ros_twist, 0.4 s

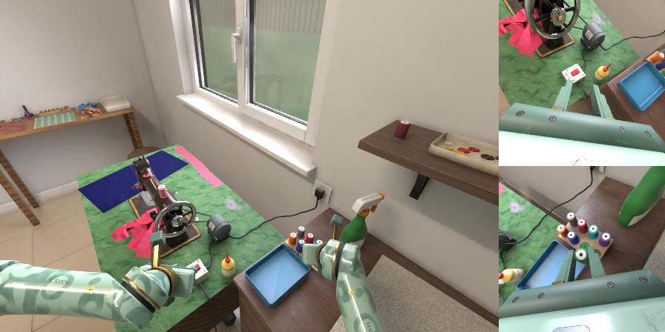R 567 -32 907, 64 17 -75, 24 -97 -1, 24. L 378 283 946, 66 14 -74, 21 -98 -1, 34. Base. Head 18 34. Camera 125 27 1476, 79 26 -56, 31 -95 0

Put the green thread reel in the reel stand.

right_twist: {linear: {x: 0.000, y: 0.000, z: -0.014}, angular: {x: 0.00, y: 0.00, z: 0.00}}
right_gripper: {position: 0.018}
left_twist: {linear: {x: 0.000, y: 0.000, z: 0.000}, angular: {x: 0.00, y: 0.00, z: 0.00}}
left_gripper: {position: 0.034}
cmd_vel: {linear: {x: 0.000, y: 0.000}, angular: {z: 0.000}}
head: {pan: 0.00, tilt: 0.00}
